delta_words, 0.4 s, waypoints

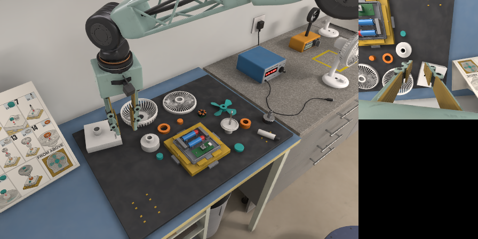R -188 585 589, -7 100 5, -91 -4 -42, 44. Camera 689, -1 69 72, 100 2 0

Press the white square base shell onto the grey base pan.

R left 94 down 3 away 22 tipaway 5 ccw 28 tipleft 2
